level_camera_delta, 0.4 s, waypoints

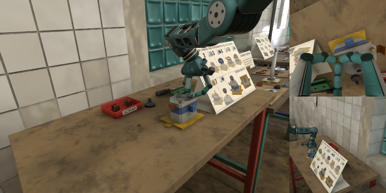R 178 256 666, -1 100 0, -99 0 15, 10, tips 0 -14 135, 11 6 135, -11 7 135. Base. Camera 346, -3 34 94, 100 8 0

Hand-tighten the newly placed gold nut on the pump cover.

R500500500501417499501t500498501i500500500m499500500 B500500500
